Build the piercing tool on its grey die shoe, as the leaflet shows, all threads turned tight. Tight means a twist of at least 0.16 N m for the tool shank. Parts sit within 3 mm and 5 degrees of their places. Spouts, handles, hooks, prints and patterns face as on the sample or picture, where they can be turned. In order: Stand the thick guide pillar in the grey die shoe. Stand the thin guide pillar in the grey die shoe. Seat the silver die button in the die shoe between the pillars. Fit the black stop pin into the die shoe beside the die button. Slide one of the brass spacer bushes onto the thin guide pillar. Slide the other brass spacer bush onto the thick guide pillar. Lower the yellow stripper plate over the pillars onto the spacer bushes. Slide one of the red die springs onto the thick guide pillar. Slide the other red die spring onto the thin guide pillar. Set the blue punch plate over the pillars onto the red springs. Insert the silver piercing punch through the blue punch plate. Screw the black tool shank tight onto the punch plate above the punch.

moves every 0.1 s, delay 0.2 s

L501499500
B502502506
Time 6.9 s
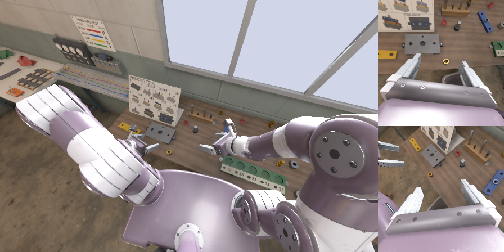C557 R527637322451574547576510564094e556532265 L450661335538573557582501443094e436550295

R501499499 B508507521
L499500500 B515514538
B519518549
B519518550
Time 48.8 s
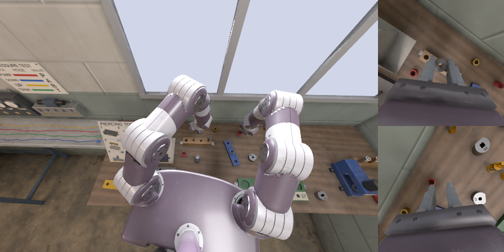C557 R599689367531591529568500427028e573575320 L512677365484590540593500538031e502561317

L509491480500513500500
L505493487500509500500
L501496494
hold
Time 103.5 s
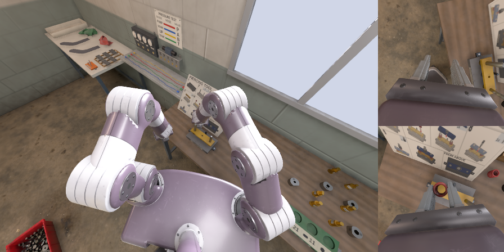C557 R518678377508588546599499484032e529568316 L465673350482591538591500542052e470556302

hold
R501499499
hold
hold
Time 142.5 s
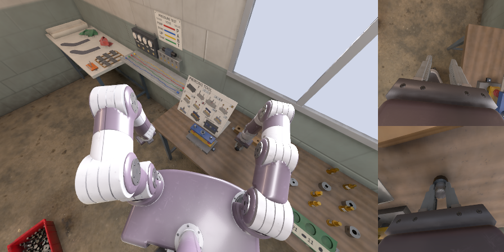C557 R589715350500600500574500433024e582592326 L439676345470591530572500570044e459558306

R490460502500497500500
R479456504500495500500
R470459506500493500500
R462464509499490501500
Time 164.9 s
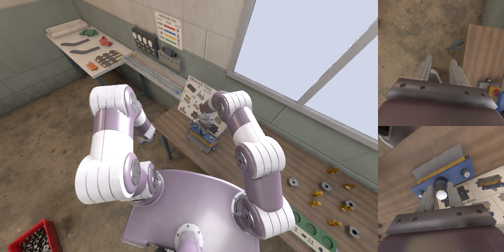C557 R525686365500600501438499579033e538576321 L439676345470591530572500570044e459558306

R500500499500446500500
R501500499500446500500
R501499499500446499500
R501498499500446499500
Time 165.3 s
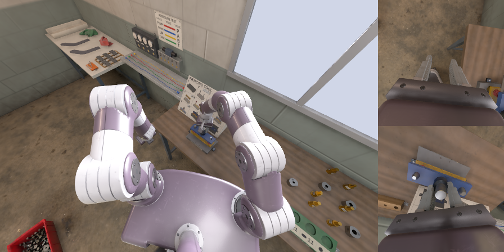C557 R526687366500600501400500507033e538576321 L439676345470591530572500570044e459558306

R500499499500446500500
R500499499500445500500
R501499498500445499500
R501499498500446499500
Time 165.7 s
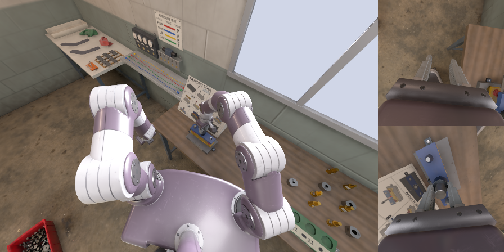C557 R526686366500600501421501439033e538577321 L439676345470591530572500570044e459558306

R501499499500446500500
R501499499500446500500
R501499499501446500500
R500499499501445500500
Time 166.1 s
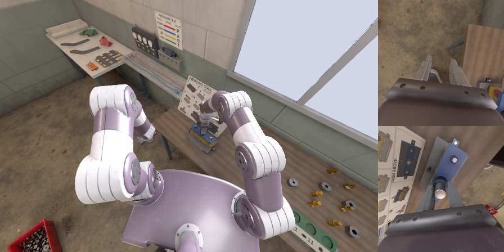C557 R526686366500600501503501400033e538577321 L439676345470591530572500570044e459558306

R500499499500445499500
R501499499500446499500
R501500499500446500500
R501500499500446500500
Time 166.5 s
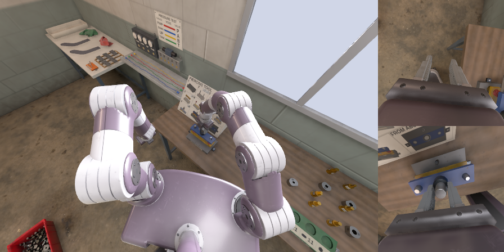C557 R525686366500600501576500435033e538577321 L439676345470591530572500570044e459558306

R501499498501450500500
R500498498501470500500
R500499499
R501499499500499500500
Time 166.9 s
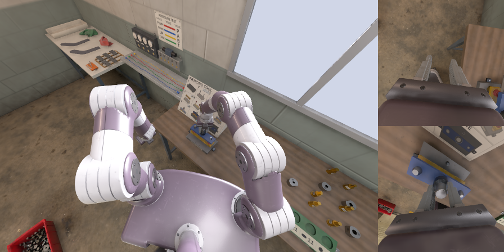C557 R526686365500600501600500504033e538577321 L439676345470591530572500570044e459558306

R501499499500500500467
hold
hold
hold
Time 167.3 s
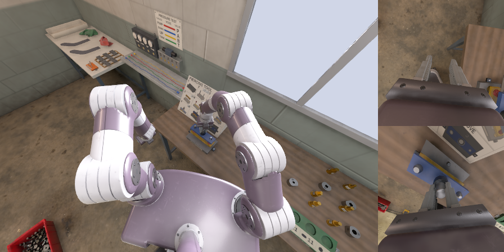C557 R526686365500600501600500508024e538576321 L439676345470591530572500570044e459558306

R500499499500506500500
R500500499500526500500
R500500499500545500500
R501500499500553501500
R501500499500554501500
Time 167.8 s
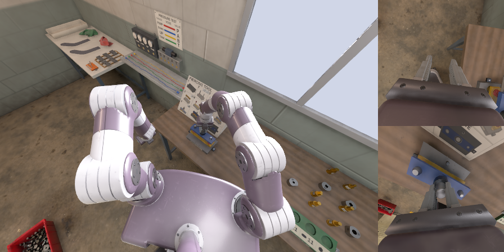C557 R525686366500600501599500490024e538577321 L439676345470591530572500570044e459558306

R501500499500554501500
R501500499501555501500
R501500498501554501500
R501500498501554501500
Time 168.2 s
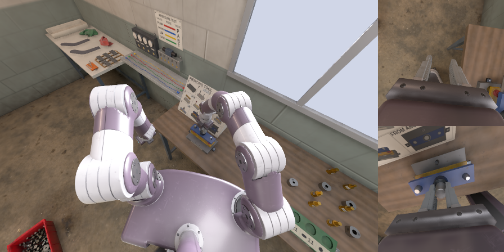C557 R526686366501600501560500420024e538577321 L439676345471591530572500570044e459558306

R502500498501555501500
R502500498501554501500
R501500497501555501500
R501500497501554501500
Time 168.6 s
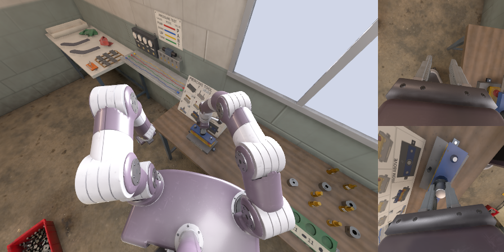C557 R526687365501600501482501402024e538577320 L439676345470591530572500570044e459558305

R501500497501555501500
R501500497501554501500
R501500497501555501500
R501500497501555501500
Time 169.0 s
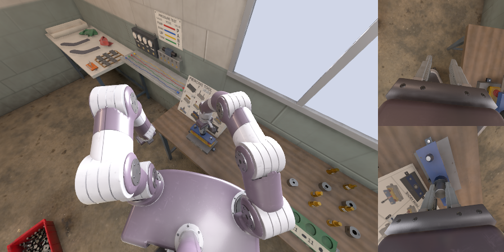C557 R525687366501600501415501448024e538577320 L439676345470591530572500570044e459558305

R501500497501554501500
R501500497501554501500
R500500497501555501500
R500500497501555501500
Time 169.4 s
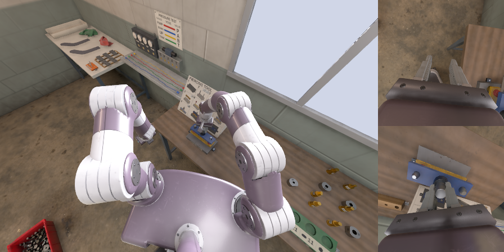C557 R526687366501600501404501528024e538577320 L439676345470591530572500570044e459558305

R500500497501554501500
R500500497501554501500
R499500498500555501500
R499500498500555501500
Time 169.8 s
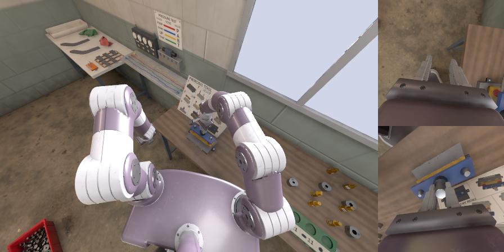C557 R526687366501600501456499590024e538577320 L439676345470591530572500570044e459558305

R499500498501555501500
R499500498500554500500
R499500499500554501500
R500500499500550501500
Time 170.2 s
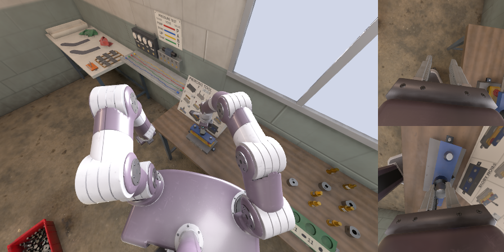C557 R526687366500600501538499593024e538577321 L439676345470591530572500570044e459558306

R500500499500529500500
Re497495504
hold
hold
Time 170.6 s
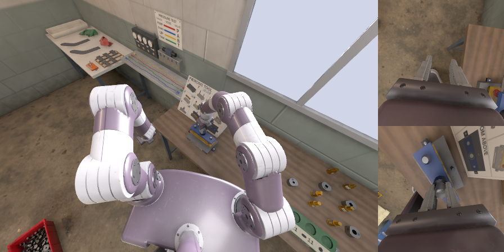C557 R526687366500600501587500550024e538577321 L439676345470591530572500570044e459558306

hold
R500499499501500500510
R500499499501497500509
R500499499500479499500
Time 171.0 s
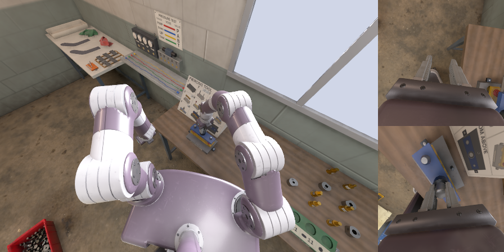C557 R526687366500600501587500549024e538577321 L439676345470591530572500570044e459558306

R500498499500459499500
R500499499500451500500
R501499498500451500500
R501499498500450500500
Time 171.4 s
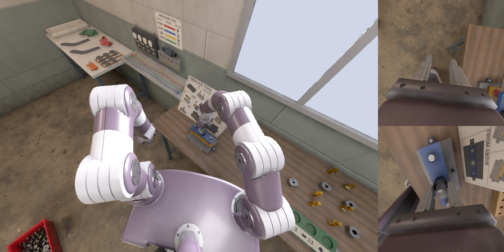C557 R526687366500600501567499574033e538576321 L439676345470591530572500570044e459558306

R501499499500450500500
R501499499500450499500
R501499499500450499500
R500499499500451500500
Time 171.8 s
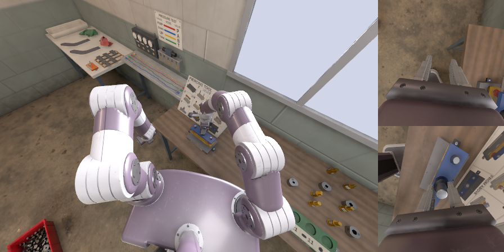C557 R526687366500600501498499600033e538576321 L439676345470591530572500570044e459558306

R501499499500451500500
R501499499500450500500
R501499499500453500500
R501499499500471500500
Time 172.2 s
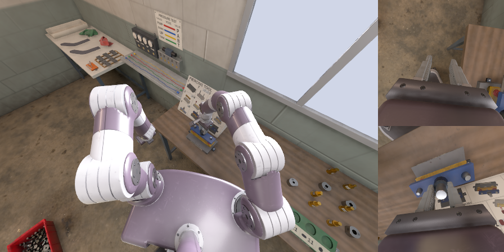C557 R526687366500600501429499571033e538576321 L439676345470591530572500570044e459558306

hold
hold
R500499498500500500467
hold
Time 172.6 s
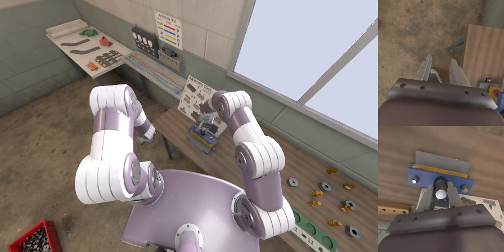C557 R526687366500600501405500533033e538577321 L439676345470591530572500570044e459558306

hold
hold
R501499499501504500500
R501499499500520500500
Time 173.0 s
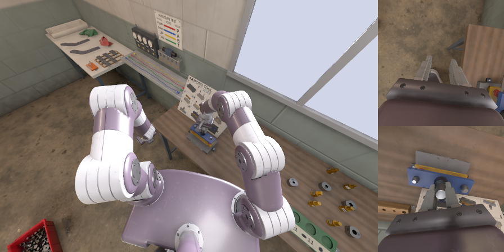C557 R525687365500600501405500533024e538576321 L439676345470591530572500570044e459558306

R501500499500538500500
R501500499501546500500
R501500499500547501500
R501500499500546501500
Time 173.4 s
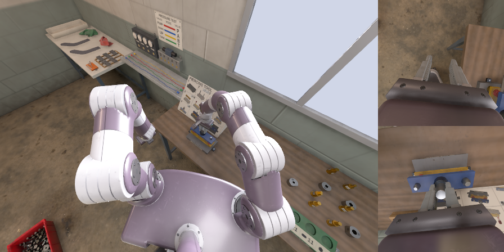C557 R526687366500600501425500567024e538577321 L439676345470591530572500570044e459558306

R501500498501546500500
R501500498501548501500
R501500498501547501500
R501500498501541501500
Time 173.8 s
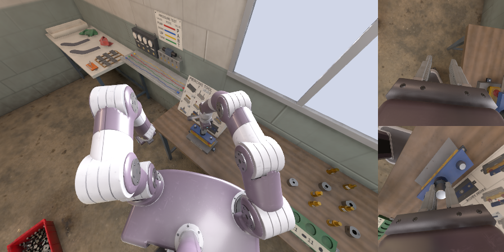C557 R526687366501600501487499599024e538577321 L439676345470591530572500570044e459558306

R501500498501537501500
R501500498501535501500
R501500497501532501500
R501500497501520501500
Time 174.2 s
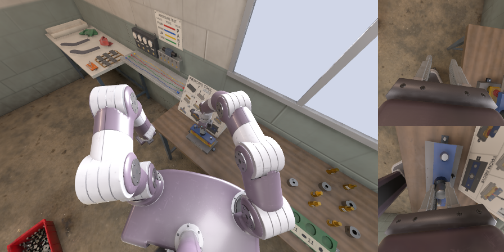C557 R526687366501600501541499591024e538577321 L439676345470591530572500570044e459558305

hold
hold
R501499498500500500500
hold
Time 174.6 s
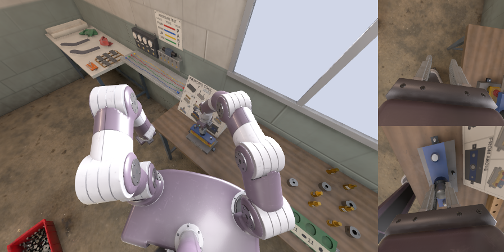C557 R525687366500600501566499575024e538577321 L439676345470591530572500570044e459558305

hold
hold
R501499499
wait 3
R501499498500500500518
hold
R501499498501501500500
